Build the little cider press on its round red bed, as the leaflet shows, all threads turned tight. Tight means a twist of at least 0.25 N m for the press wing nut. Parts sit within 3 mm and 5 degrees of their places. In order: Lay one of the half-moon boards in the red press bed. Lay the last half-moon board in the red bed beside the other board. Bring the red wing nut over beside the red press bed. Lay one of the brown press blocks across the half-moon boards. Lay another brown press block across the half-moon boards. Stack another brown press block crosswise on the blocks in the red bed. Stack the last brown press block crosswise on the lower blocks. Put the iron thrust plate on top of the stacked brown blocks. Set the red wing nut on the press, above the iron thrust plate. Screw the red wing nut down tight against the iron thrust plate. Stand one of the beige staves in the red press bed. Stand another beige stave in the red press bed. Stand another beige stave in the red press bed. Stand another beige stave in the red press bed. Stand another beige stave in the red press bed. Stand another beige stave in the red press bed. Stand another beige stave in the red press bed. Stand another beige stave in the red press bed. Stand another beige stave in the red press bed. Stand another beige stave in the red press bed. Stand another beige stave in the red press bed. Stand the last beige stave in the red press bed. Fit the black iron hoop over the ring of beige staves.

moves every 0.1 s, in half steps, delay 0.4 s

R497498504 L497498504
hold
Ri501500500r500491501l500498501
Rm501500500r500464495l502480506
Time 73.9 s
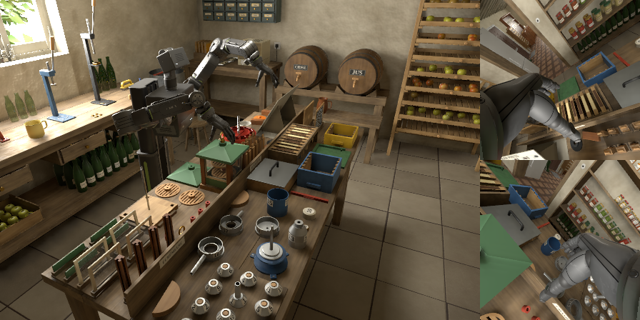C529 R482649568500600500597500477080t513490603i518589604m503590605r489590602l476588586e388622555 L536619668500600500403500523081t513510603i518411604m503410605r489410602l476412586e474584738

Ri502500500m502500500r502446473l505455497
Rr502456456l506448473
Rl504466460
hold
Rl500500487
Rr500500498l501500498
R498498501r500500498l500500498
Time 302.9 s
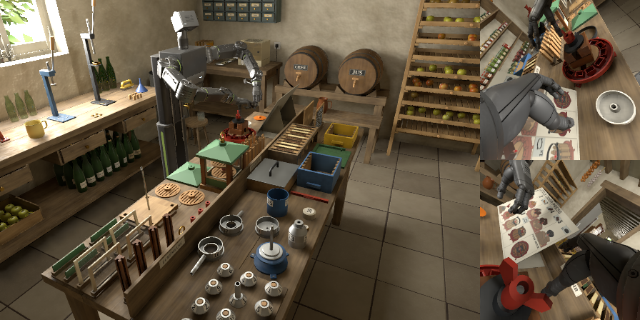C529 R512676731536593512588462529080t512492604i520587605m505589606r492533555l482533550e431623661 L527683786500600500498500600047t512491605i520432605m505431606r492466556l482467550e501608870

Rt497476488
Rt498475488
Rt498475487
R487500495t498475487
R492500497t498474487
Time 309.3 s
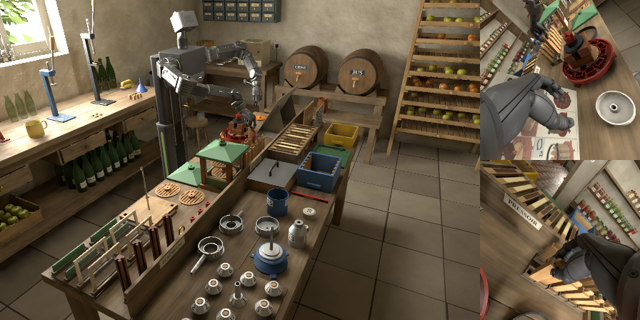C529 R514684687500600500588500452011t512527604i520551605m505551605r492535548l482535543e433616660 L527683786500600500498500600047t512491605i520432605m505431606r492466556l482467550e501608870

R360500563501510501500e490466495
R367500568501510501500
R391500579501510501500e580412543
R420500590501512501500e638380588
R460500602500512503500e676370635
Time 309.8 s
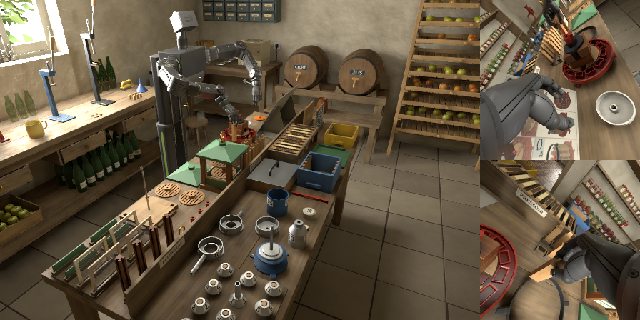C529 R490682698501600499584499446011t512527604i520550605m505551605r491535547l482535543e424613655 L527683786500600500498500600047t512491605i520432605m505431606r492466556l482467550e501608870

R495500613498512504500e671396666
R520500628497512503500e654430682
R533500636499512501500e624458679
R537500637499512501500e595478665
R534498632500510500500e569490649
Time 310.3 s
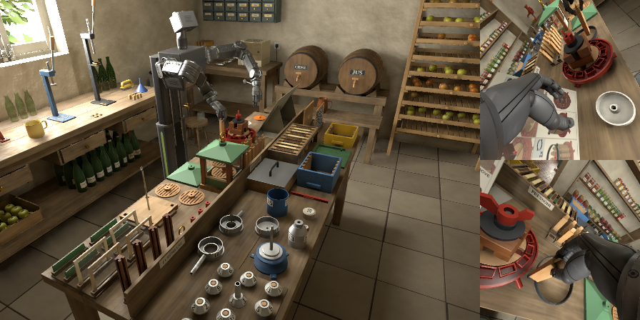C529 R473682715501600501581499441011t512527604i520550605m505551605r491535547l482535543e439599664 L527683786500600501498499600047t512491605i520432605m505431606r492466556l482467550e501608870

R528498610e546496618
R521498582501506499500e529500585
R512500549e515500549
hold
R500500508
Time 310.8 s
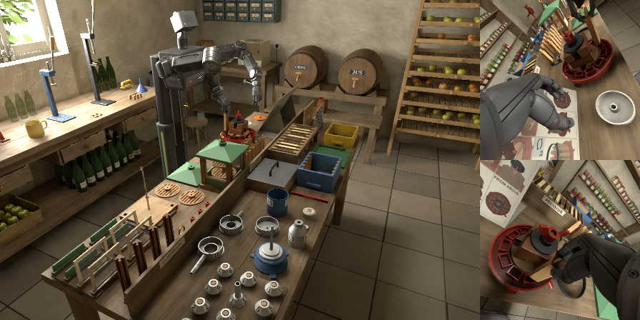C529 R480682740500600499576499435011t512527604i520550605m505551605r491535547l482535543e463589697 L527683786500600500498500600047t512491605i520432605m505431606r492466556l482467550e501608870

hold
hold
R497498500
hold
R499500499
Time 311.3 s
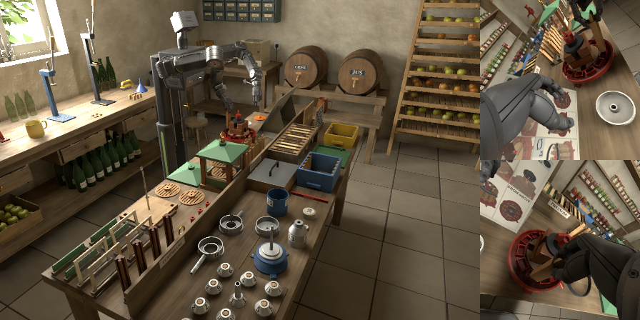C529 R483682749501600500574499433011t512527604i520550605m505551605r491535547l482535543e467589708 L527683786500600500498500600047t512491605i520432605m505431606r492466556l482467550e501608870

R500500497503500500500
R502502496504502499500
R502504496506504497500
R502506496e501514486
R500510497503502497500
R500514497
R497518497
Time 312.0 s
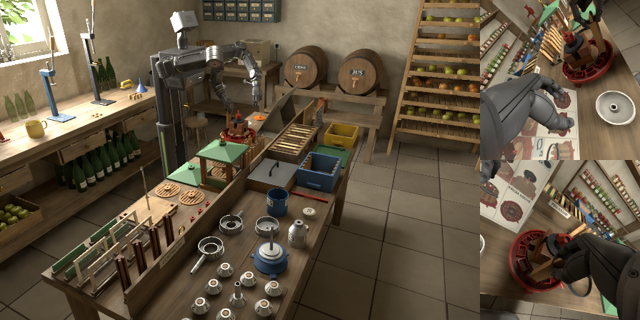C529 R483683749501600501574500433011t512527604i520550605m505551605r491535547l482535543e467590708 L527683786500600500498500600047t512491605i520432605m505431606r492466556l482467550e501608870

R496522498
R497524500
R497522500
R499518499
R497512497
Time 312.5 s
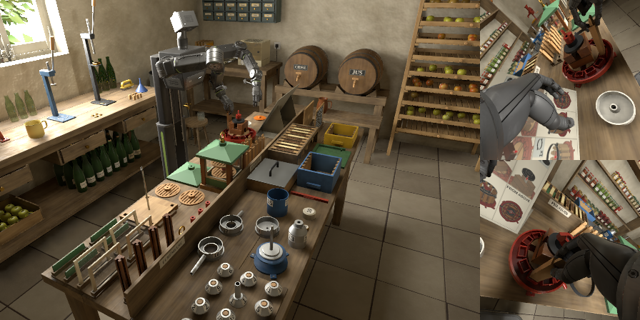C529 R484685748502600503573500432011t512527604i520550605m505551605r491535547l482535543e467592706 L527683786500600500498500600047t512491605i520432605m505431606r492466556l482467550e501608870

hold
Rt501519493i498488496m500492497r500501499
hold
R497500500
hold
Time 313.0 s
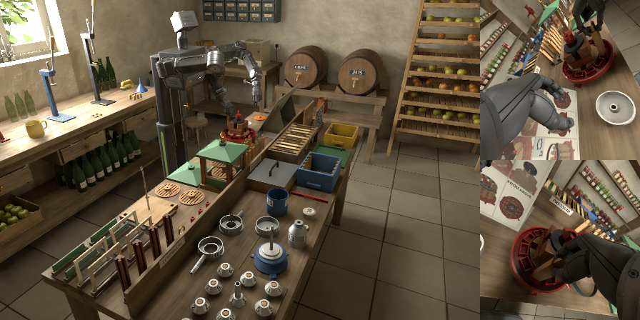C529 R484689748502600503573500432011t512527604i520550605m505551605r491535547l482535543e468596707 L527683786500600500498500600047t512491605i520432605m505431606r492466556l482467550e501608870

Rt501515495i499491497m500494498
Rt500505499i500497499m500498499
Rt500499500i500501500m500501500
Rt500499500
Rt500498500i500502500m500502500
R497492500t500498500i500502500m500502500
R496480498t500495500i500507500m500505500r500499501l500500501
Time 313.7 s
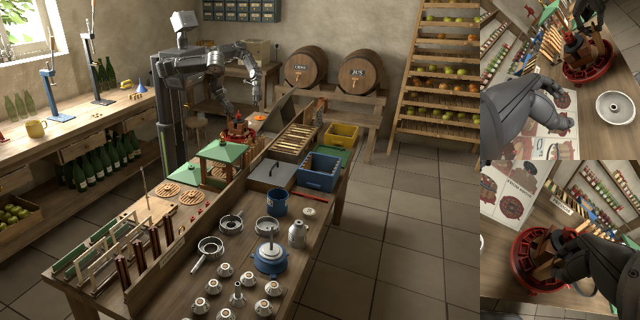C529 R484689748502600503573500432012t512526604i520551606m505552605r491536547l482535543e468596707 L527683786500600500498500600047t512491605i520432605m505431606r492466556l482467550e501608870

R495464494t501496500i500506500l501498502
R494454484t501499500i500502500m500502500r500500504l500499504
R489458458500496500500t501498500i500502500m500503500r500499503l500499503
R486468431500494500500r500499506l500501504
R493484401499490501500t500498500l501499504
R506496380499488501500e442480393
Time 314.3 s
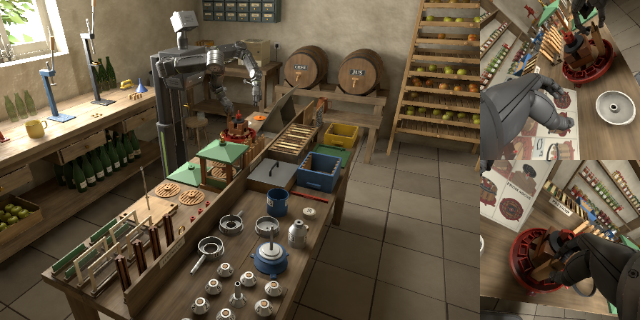C529 R483686748502600503573500432024t512521604i519558606m505557605r491535548l482534544e467595706 L527683786500600500498500600047t512491605i520432605m505431606r492466556l482467550e501608870

R528504371499486501500r500500502e430496380
R548508366499486501500e423508381
R562510367497486500500e420520386
R568512367497486500500e415538390
R571512367497484500500e414554400
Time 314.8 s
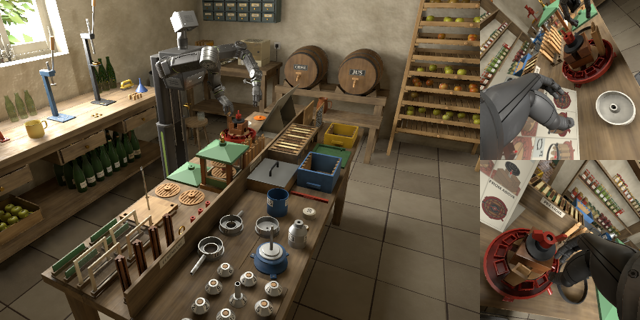C529 R483682732501600503577501436027t513520604i519559606m505560605r491534554l482533550e461588693 L527683786500600500498500600047t512491605i520432605m505431606r492466556l482467550e501608870

R571512364497484500500e415566410
R572512363496484498500e420570424
R571512364497486497500e429574440
R568512367497486497500e447562460
R565510375499488499500e468542477
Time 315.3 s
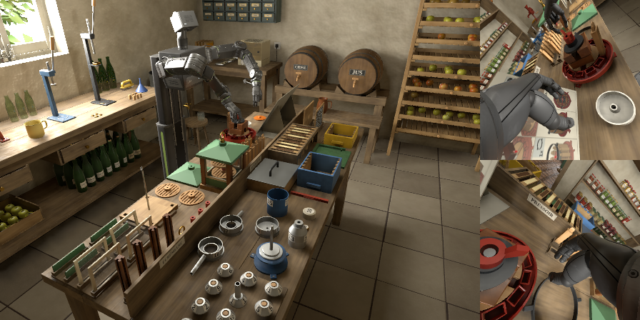C529 R496684707500600502583501444027t512519604i519559606m505560605r492534555l482532550e445592671 L527683786500600500498500600047t512491605i520432605m505431606r492466556l482467550e501608870

R554508399499490499500e486524491
R540504425499492499500
R525502456
hold
hold
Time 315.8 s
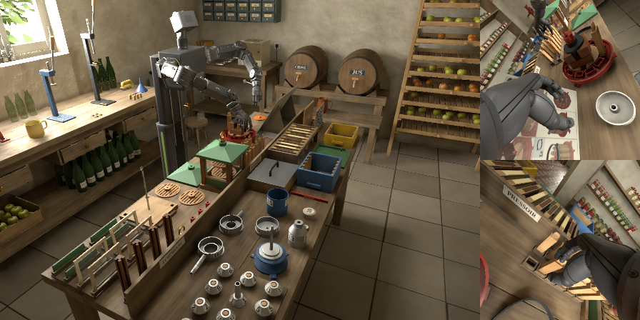C529 R510687682500600501588501452027t512519604i519559606m505560605r492534555l482532550e433604660 L527683786500600500498500600047t512491605i520432605m505431606r492466556l482467550e501608870

hold
hold
hold
hold
hold
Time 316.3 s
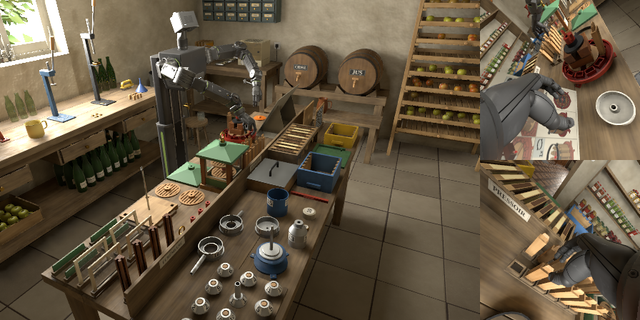C529 R514687674500600500589500455027t512519604i519559606m505560605r492534555l482532550e432605659 L527683786500600500498500600047t512491605i520432605m505431606r492466556l482467550e501608871

R500500503
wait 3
R497498500
hold
hold
R497504500
R497512500
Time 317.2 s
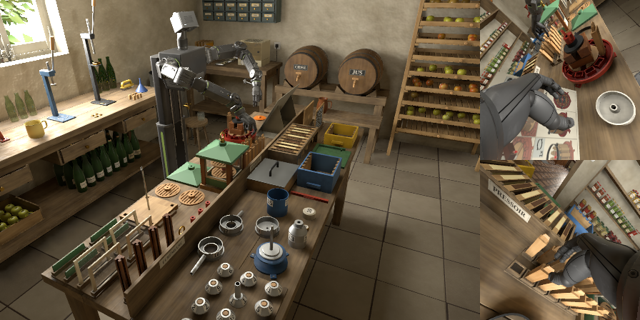C529 R514687675500600500589500455027t512519604i519559606m505560605r492534555l482532550e432605660 L527683786500600500498500600047t512491605i520432605m505431606r492466556l482467550e501608871

R496524501
R496534501t500503500i500496499m500498500
R496542501t500505500i500493499m500496500
R497544500m500496500
R497538500t500504500m500495500
R497528500t500504500i500497500m500496500
R497518500t500504500i500497500m500495500
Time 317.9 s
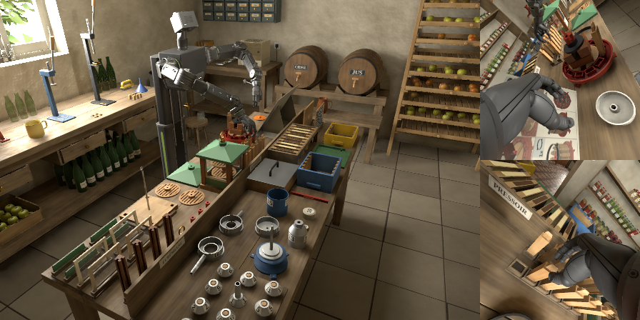C529 R514691675500600500589500455024t513521604i519557605m505559605r492534555l482532550e433607660 L527683786500600500498500600047t512491605i520432605m505431606r492466556l482467550e501608871

Rt500504500i500498500m500495500
Rt500499500i500502500m500495500
Rt501508498i500497499m500498499
Rt502517494i499493498m500495497r500500498l500500498
Rt502523491i499490497m500493495
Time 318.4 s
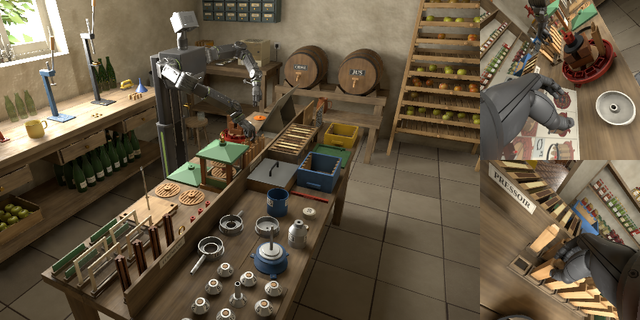C529 R514697675500600500589500455013t513526605i520552605m505552605r492534555l482532550e434612660 L527683786500600500498500600047t512491605i520432605m505431606r492466556l482467550e501608871

Rt502521492m500491496r500500497l501500498
Ri498489496l501501498
Rm499490496r500500498
Rr500500498l500500498
hold
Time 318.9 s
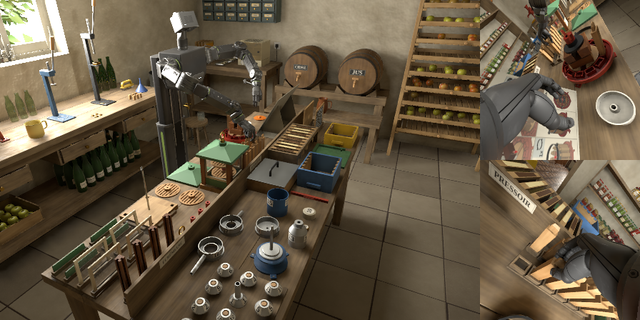C529 R514698675500600500589500455011t513528604i520552605m505552605r492534553l482533548e434612661 L527683786500600500498500600047t512491605i520432605m505431606r492466556l482467550e501608870

Rr500500498l500500498
R497498500
R497492500r500500498l500501498
R497482500
R499464501e499472499
R496446501r500501499l500501499
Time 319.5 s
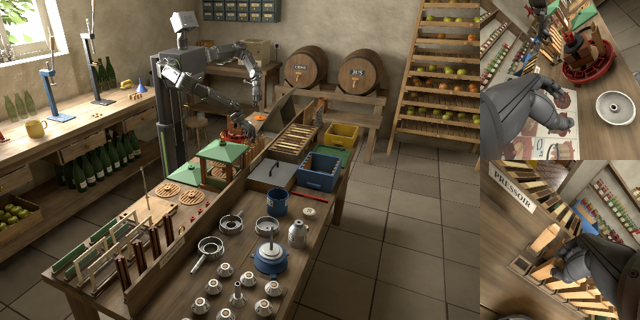C529 R514698675500600500589500455011t513528604i519551605m505551605r492534550l482533545e434612661 L527683786500600500498500600047t512491605i520432605m505431606r492466556l482467550e501608871

R488432508500496500500
R475426517500494500500
R450436535500492500500
R427454554500490500500r500501499e458472481
R406474570500488500500e455482481
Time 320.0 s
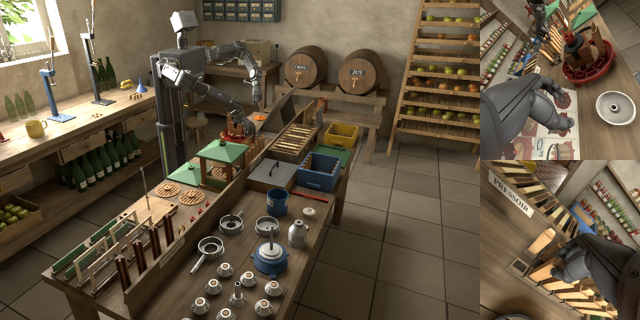C529 R514692675500600500589500455011t513528604i519551605m505551605r492534548l482534543e433609660 L527683786500600500498500600047t512491605i520432605m505431606r492466556l482467550e501608870

R393488579500488500500
R386494586501488501500
R384498590501488501500
R387500593501488501500e461534484
R394500597501488501500e482534492
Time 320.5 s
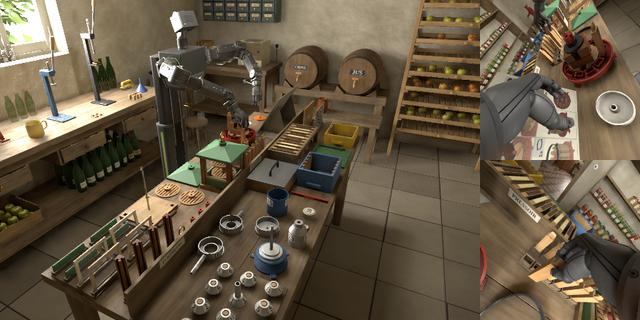C529 R503682683501600499592499460011t513528604i519551605m505551605r492535547l482535543e426603656 L527683786500600500498500600047t512491605i520432605m505431606r492466556l482467550e501608870

R416500607501488501500
R440498618501488501500e561518522
R468500630500488500500e600518541
R487500637500488500500e625516562
R498500640500488500500e642500584
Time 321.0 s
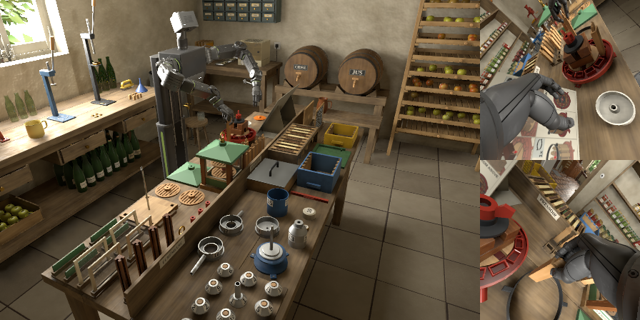C529 R482682701500600500595500468011t513528604i519551605m505551605r492535547l482535543e418606653 L527683786500600500498500600047t512491605i520432605m505431606r492466556l482467550e501608870

R501500635501488501500e642476601
R501498610500490500500t501519493r499501500e620462598
R499498582500492500500e590458586
R498498548e553470557
Re526480531
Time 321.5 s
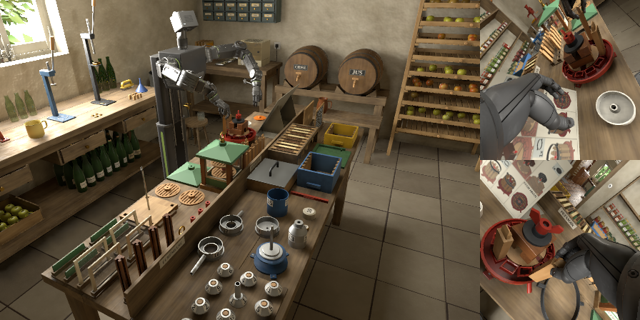C529 R477682726500600499597500475011t513528604i519551605m505551605r492535547l482535543e436610661 L527683786500600500498500600047t512491605i520432605m505431606r492466556l482467550e501608870

hold
hold
R497498500
hold
hold
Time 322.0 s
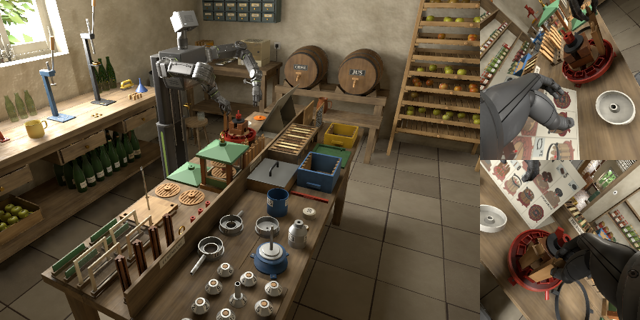C529 R478682739500600499598500479011t512528604i519551605m505551605r491536547l482535543e453604676 L527683786500600500498500600047t512491605i520432605m505431606r492466556l482467550e501608870

R497500500501500499500e501496504
R499502499e503490503
R501504499501498499500e504484504
R504506499501498499500e505486509
R503508500501498499500e505492509
R500510500e504498504
R499512499e503504503
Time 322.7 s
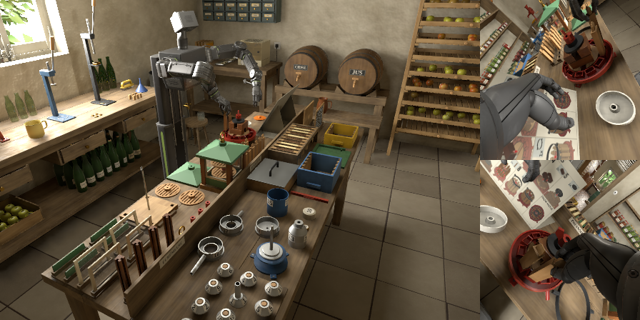C529 R478682739500600500598500480011t512528604i519551605m505551605r491536547l482535543e453603677 L527683786500600500498500600047t512491605i520432605m505431606r492466556l482467550e501608870

R496518498
R496522498
R497526500
R497524500
R497518500
